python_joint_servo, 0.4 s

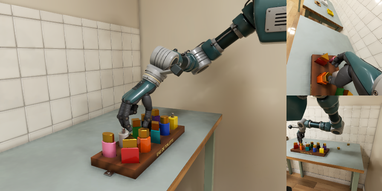R joints 53 6 -86 99 30 -65 40, 404 231 111, 1 -1 -100, 59 81 0, 37, tips 15 21 124, 23 73 125, 6 73 125, -10 40 66, -21 39 59. Torso joints 845. Base. Camera 84 750 316, 49 -85 -18, -87 -49 -3
arm.servo_j([0.928, 0.103, -1.504, 1.721, 0.523, -1.142, 0.698])
arm.gripper.move(0.037)
arm.move_thumb(0.015, 0.021, 0.124)
arm.move_index(0.023, 0.073, 0.125)
arm.move_middle(0.006, 0.073, 0.125)
arm.move_ring(-0.010, 0.040, 0.066)
arm.move_little(-0.021, 0.039, 0.059)
torso.move(0.845)
base.move(0.000, 0.000, 0.000)

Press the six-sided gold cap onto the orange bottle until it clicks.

arm.servo_j([0.906, 0.095, -1.515, 1.677, 0.504, -1.105, 0.688])
